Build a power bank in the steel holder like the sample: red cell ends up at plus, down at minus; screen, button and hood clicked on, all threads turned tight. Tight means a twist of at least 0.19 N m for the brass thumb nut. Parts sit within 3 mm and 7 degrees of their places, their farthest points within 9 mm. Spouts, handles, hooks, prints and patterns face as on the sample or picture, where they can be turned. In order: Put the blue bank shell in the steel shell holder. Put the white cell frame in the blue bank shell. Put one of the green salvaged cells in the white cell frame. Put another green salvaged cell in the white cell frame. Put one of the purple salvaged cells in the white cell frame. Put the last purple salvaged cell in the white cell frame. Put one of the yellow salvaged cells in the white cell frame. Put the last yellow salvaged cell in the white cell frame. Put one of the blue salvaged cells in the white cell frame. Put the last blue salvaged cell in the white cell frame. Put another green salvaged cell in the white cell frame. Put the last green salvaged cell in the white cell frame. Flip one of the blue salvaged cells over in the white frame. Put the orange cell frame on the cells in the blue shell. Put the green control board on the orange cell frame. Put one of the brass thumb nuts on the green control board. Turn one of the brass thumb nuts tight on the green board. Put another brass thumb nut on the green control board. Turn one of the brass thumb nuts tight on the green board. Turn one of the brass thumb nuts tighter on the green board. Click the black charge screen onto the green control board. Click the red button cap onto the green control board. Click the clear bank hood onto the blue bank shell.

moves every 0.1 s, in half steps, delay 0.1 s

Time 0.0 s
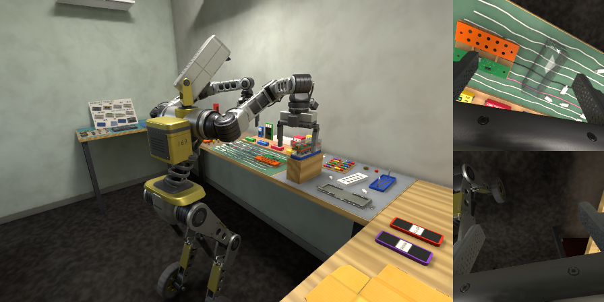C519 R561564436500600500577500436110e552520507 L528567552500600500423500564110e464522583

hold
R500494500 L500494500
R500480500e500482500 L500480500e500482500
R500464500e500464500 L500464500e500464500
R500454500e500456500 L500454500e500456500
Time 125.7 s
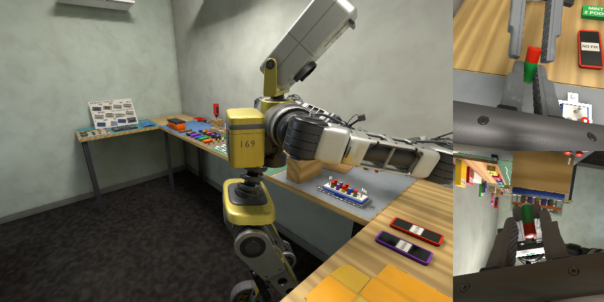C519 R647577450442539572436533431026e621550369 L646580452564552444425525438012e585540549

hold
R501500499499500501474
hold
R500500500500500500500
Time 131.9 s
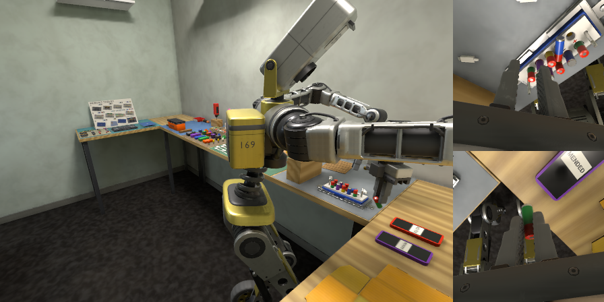C519 R617595400496600500512500401012e605527331 L631597462477597501461492408021e607525522

L490514476514486531500
L489514474514486531500
L489512474513486533500
L490512476513486533500
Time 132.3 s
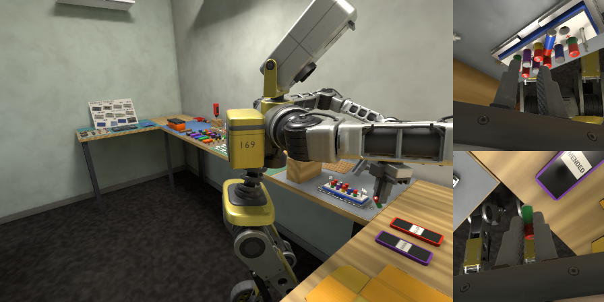C519 R617595400496600500512500401012e605527331 L628599456453588507474494404021e612530510

L490512476514486531500
L490514476513486530500
L493520482510490521500
L494524489506494514500
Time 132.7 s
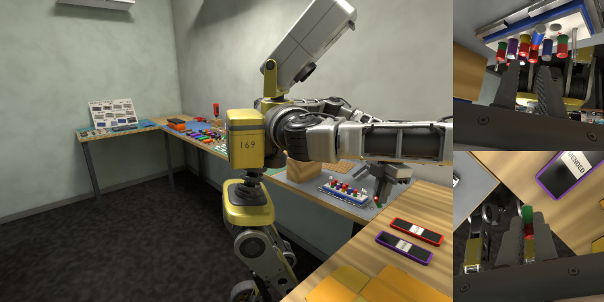C519 R617595400496600500512500401012e605527331 L626602451433574509485499401021e615538497

L497516494
hold
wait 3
L501500501
hold
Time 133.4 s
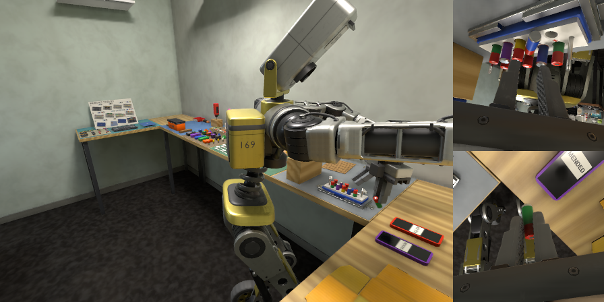C519 R617595400496600500512500401012e605527331 L626605450430571509487500401021e615543492

hold
hold
L500510500
L503522500
L503528500
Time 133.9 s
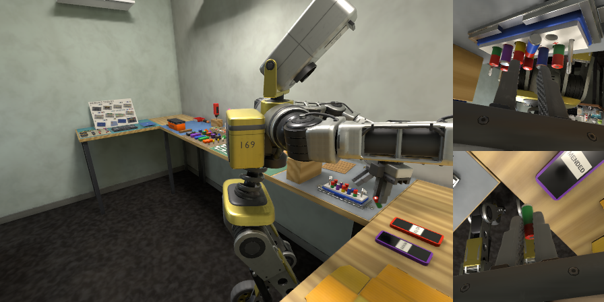C519 R617595400496600500512500401012e605527331 L626607450430571509487500401021e615543492

L501528499
L500526500
L500520500
L500510500
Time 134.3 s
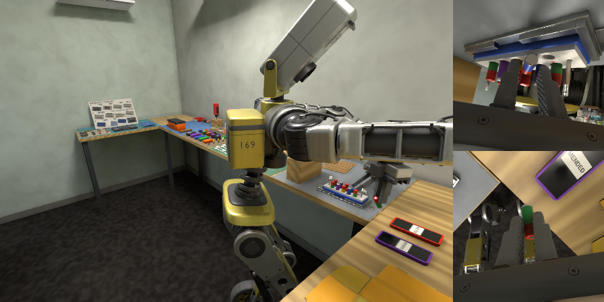C519 R617595400496600500512500401012e605527331 L626612450430571509487500401021e615547490

hold
L500500500
L500500500500500500479
hold
hold
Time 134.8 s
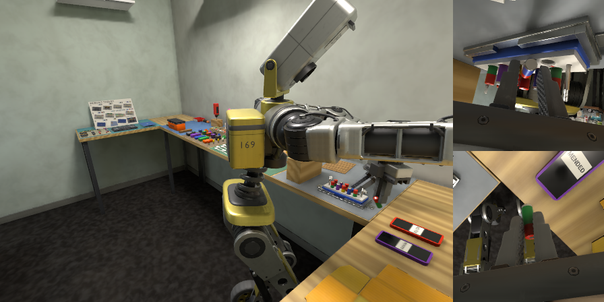C519 R617595400496600500512500401012e605527331 L626613450430571509487500401013e615548490

hold
L500492500
L500480500
L500460500
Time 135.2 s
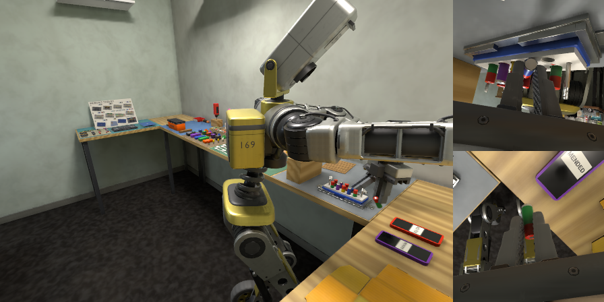C519 R617595400496600500512500401012e605527331 L626612450430571509487500401012e615547490

L500438500e504458513
L500436500
L500452500
L500472500486514503500
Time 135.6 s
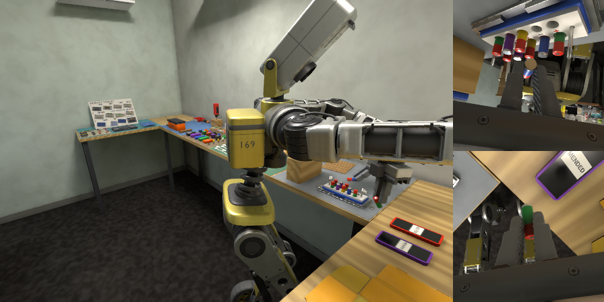C519 R617595400496600500512500401012e605527331 L626600450430571509487500401012e615540493

L500488500458542505500
L500498500438562508500
L500502500433568510500
L500502500432568508500e499502501
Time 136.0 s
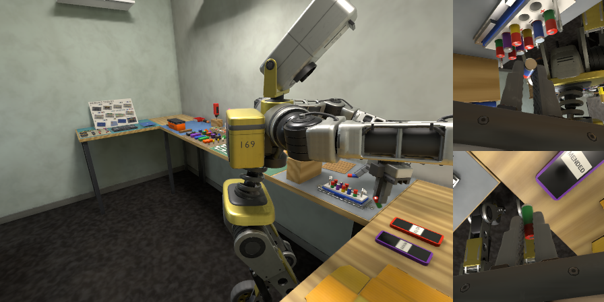C519 R617595400496600500512500401012e605527331 L626598450430571509456467417012e615540494

L500500500432568508500
L500498500433568507500e500496500
L500500500432568508500e499496501
L500500500432568508500
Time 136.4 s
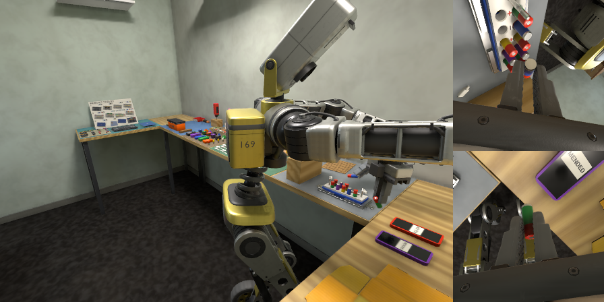C519 R617595400496600500512500401012e605527331 L626598450430571509430434474012e615541494

L500500500432568508500e499498501
L500500500432568508500
L500500500432568508500e499498501
L500502500432568508500e499498501
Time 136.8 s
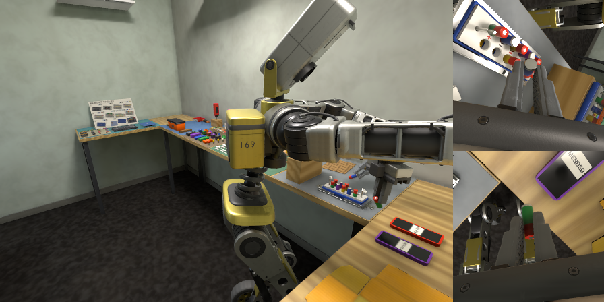C519 R617595400496600500512500401012e605527331 L626598450430571509440434545012e615541494

L500500500431570507500
L500500500432570508500e500498497
L500500500432568508500
L500504500445554507500
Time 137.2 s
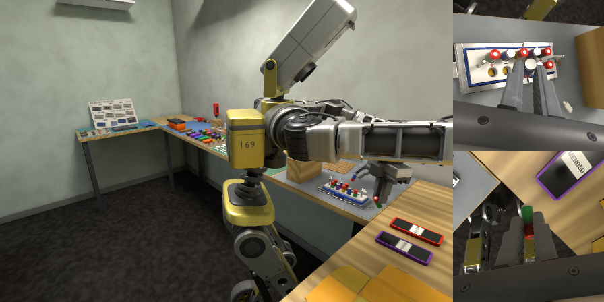C519 R617595400496600500512500401012e605527331 L626598450430571510481469593012e615541494

L499512501470530504500
L497524500484514501500
L497538497484512501500
L499540499484512501500
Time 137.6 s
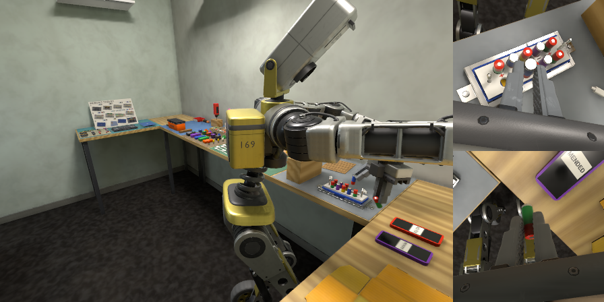C519 R617595400496600500512500401012e605527331 L626602450430571508503492600012e615544495

L499532499487510501500
L499518499492506500500
L500506500
hold
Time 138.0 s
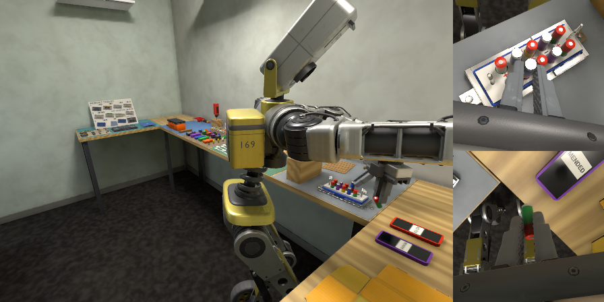C519 R617595400496600500512500401012e605527331 L626607450430571507510500600012e615548494

hold
L500506500
L500514500
L499514499
L499510499
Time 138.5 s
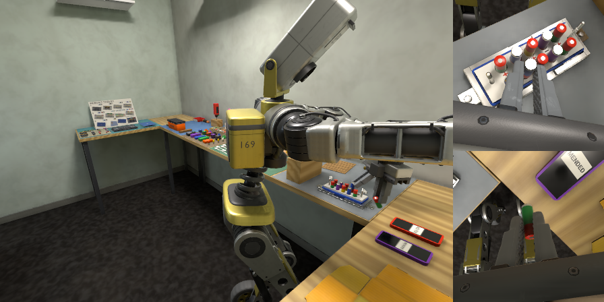C519 R617595400496600500512500401012e605527331 L626609450430571507510500600012e614549494

hold
hold
L500500500
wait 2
L500504500
L500510500
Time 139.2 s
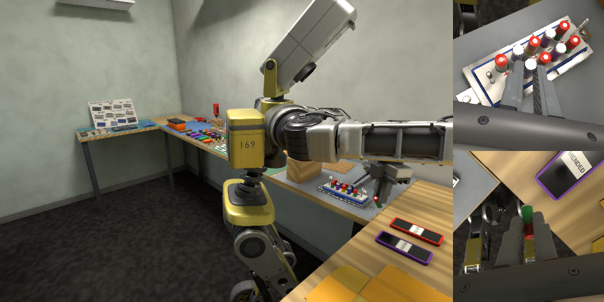C519 R617595400496600500512500401012e605527331 L625610450430571507510500600012e614550494

L500512500
L500512500500500500510
L500508500500500500504
L500500500
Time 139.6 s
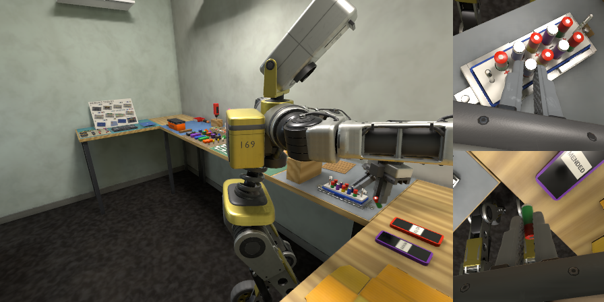C519 R617595400496600500512500401012e605527331 L625613450430571507510500600023e614551493

L500482500
R500500503 L500462503499500499500
R504500518499500504500 L498446521499500490500e501452550
R510502538497500514500 L498440541499500479500
